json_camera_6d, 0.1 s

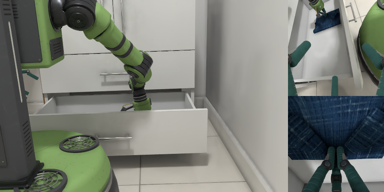R 15 156 1412, 21 94 26, -47 -14 87, 6. L -467 -22 1207, 83 48 29, 19 25 -95, 102. Camera 668, -4 -96 -27
{"right": {"position": [0.015, 0.156, 1.412], "rotation": [-0.859, 0.305, -0.412, -0.467, -0.137, 0.873], "gripper": 0.006}, "left": {"position": [-0.467, -0.022, 1.207], "rotation": [0.527, -0.841, -0.119, 0.185, 0.250, -0.950], "gripper": 0.102}}

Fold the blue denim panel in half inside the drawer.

{"right": {"position": [0.016, 0.157, 1.412], "rotation": [-0.859, 0.305, -0.412, -0.467, -0.137, 0.873], "gripper": 0.006}, "left": {"position": [-0.467, -0.022, 1.207], "rotation": [0.527, -0.841, -0.119, 0.185, 0.250, -0.950], "gripper": 0.102}}
